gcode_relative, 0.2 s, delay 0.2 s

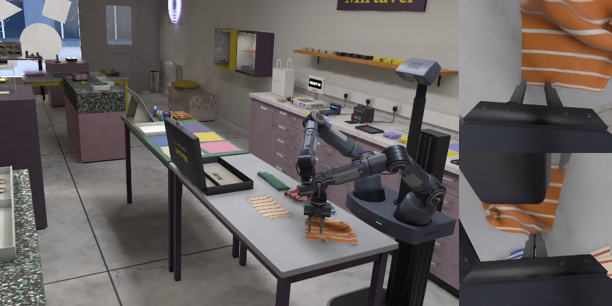R 465 -78 922, -8 27 -96, 94 -30 -16, 2. L 543 52 895, 0 0 -100, -83 55 0, 38. Base. Camera 1660 1432 1774, -42 -85 -30, -90 43 4

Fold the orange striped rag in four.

T1 G91 G1 X-0.4 Y0.0 Z0.2 A0.0 B0.0 C0.0 S3.0
T2 G91 G1 X0.3 Y-0.1 Z-7.0
